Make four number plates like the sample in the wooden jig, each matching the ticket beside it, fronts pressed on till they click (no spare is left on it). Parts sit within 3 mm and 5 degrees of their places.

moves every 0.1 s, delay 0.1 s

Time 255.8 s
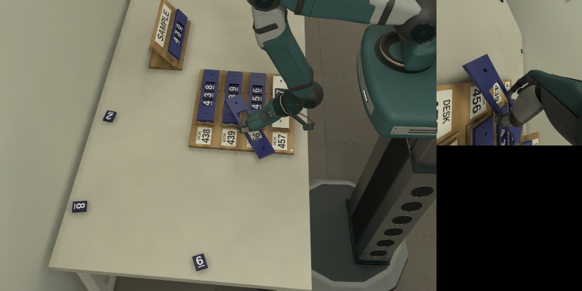C554 R529783473473583549413500451033t515513624i515577625m506545563e531658473

R539500554499524499500
R538502550499524499500
R536506546498523499500
R528514536499518499500
R518519523500511500500
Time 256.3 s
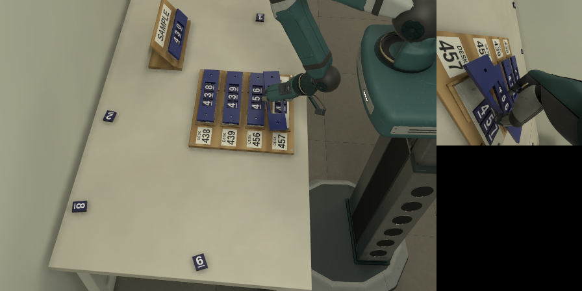C554 R551784503498586552400500496033t515513624i515577625m506545563e543661504

R510514512500506500500
R504505505t501508500i500493500
hold
hold
hold
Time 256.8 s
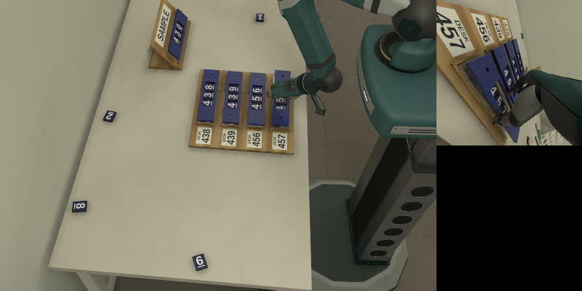C554 R557790509504586551400500507033t516513624i515578625m506545563e548667512

hold
R500500499502498500500
R499501498503497500500
hold
hold
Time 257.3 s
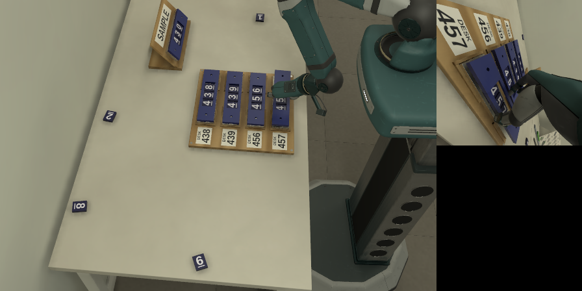C554 R556790509502585553400500505033t516513625i514578626m506545563e547668512

R500501500
R500502500
R499505500
R499508500
R500506500
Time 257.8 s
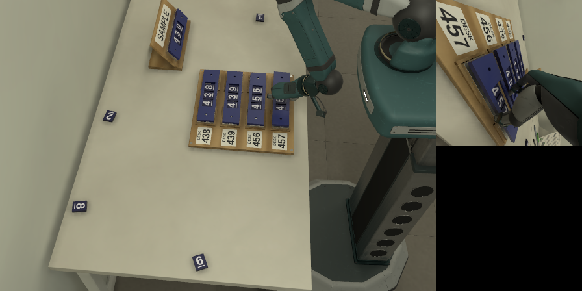C554 R556791509502584553400500504033t516513625i514578626m506545563e547669511

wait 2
R500499500t500506499i501494499
Rt500502500i500498500
R500498500t500499500i500501500
R500496500t500497500i500503500
R500489501t500495500i500505500
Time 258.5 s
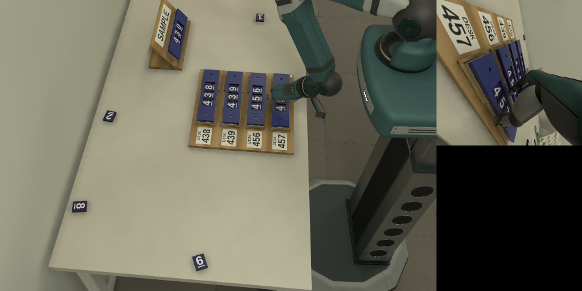C554 R556792509502584553400500504035t516512624i515578626m506545563e547670511

R501481503498503501500i500508500m500499505
R501478510493513507500m500500506
R502480518488523513500t499499500i500503500m500500506
R503487524486529517500m500500506
R504494526486530519500m500499505
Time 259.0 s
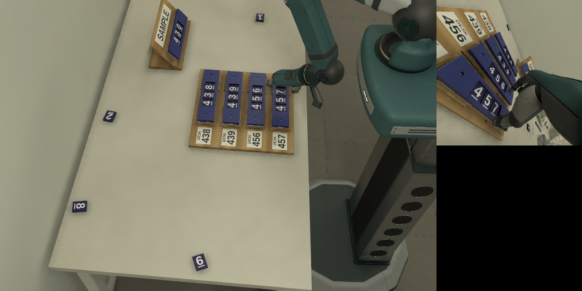C554 R557784512503589545403492523043t516507625i515586626m506545569e551661515

R505498525486530519500t500501500
R505499523487528519500
R505500519490522516500m500500501
R504501514493516512500
R502504508496509506500
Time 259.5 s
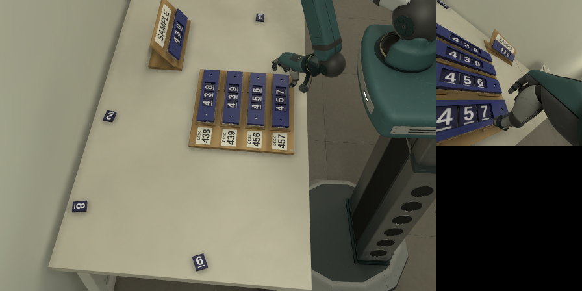C554 R558782525487597522436475573042t515508624i515586626m506544574e561659525

R501507503499503502500
R501505500
hold
hold
R500500500
Ri501500500
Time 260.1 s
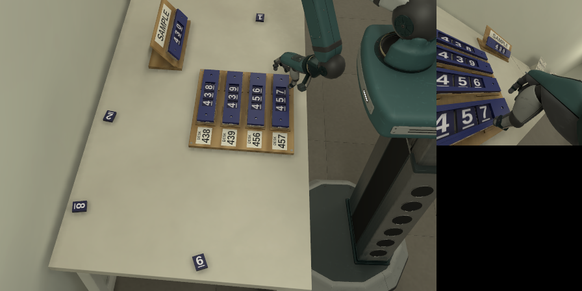C554 R558784526484597521441474577042t515508624i515586626m506544574e563662526

Rt515508501i501509499m500500505
Rt543531494i504529493m498511532
Rt555555478i507545481m497554551
Rt539571460i509546473m498597529
Rt504569453i508529479m500598495
Rt486547467i505512489
